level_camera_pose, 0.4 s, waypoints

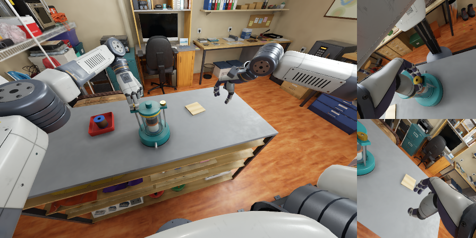R 204 324 466, 0 100 0, -42 0 91, 51, tips 15 14 125, 24 79 125, 6 80 125, -10 40 66, -21 40 59. L -206 337 422, 0 100 -1, -59 0 81, 17, tips 16 -31 124, 24 -62 125, 7 -64 125, -10 -43 56, -22 -42 50. Base. Camera 567, 0 71 71, 100 0 0
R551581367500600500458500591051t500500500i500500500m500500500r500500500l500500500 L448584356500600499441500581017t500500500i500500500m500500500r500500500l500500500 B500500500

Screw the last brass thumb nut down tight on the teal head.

R551581367500600500458500591050t500500499m499500500 L449584356500600499438500578018t501502500i500498500m500498500r500501500l501501500
